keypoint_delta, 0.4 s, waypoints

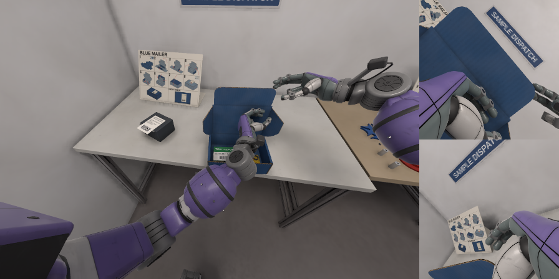R 232 222 425, -94 34 4, 4 0 100, 70, tips 15 5 124, 24 89 125, 6 89 125, -10 40 66. L 198 314 404, 84 4 54, 53 8 -84, 20, tips 15 -29 124, 24 -64 125, 6 -64 125, -10 -40 66. Base. Head 12 47. Camera 1382, 0 73 68, 100 0 0

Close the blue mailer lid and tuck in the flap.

R475498497503504493501504503t500500500i500500500m500500500r500500500 L502500508498500504502500496t501499499i500500500m500500500r500500500 B500500500 E498499
